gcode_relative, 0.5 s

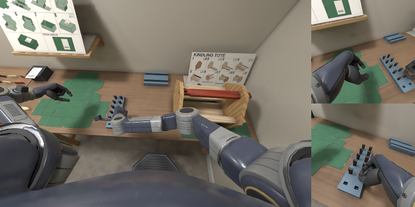R 373 282 923, 0 42 -91, 100 1 0, 0, tips 15 36 124, 16 55 125, 6 44 73, -10 40 65, -21 39 59. L 415 515 1071, 0 -50 -87, -100 0 0, 9, tips 15 -30 125, 15 -63 126, 6 -44 75, -10 -40 66, -22 -39 60. Base. Head 4 60. Camera 100 7 1604, 50 3 -87, 6 -100 0

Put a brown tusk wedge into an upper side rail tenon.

T1 G91 G1 X0.2 Y0.1 Z14.6
T1 M100 (thumb) 0.0 2.7 -1.1
T1 M100 (index) 0.0 -1.7 -0.3
T1 M100 (middle) 0.1 0.2 -4.0
T1 M100 (ring) 0.1 -0.1 -3.9
T1 M100 (little) 0.9 1.0 -3.2
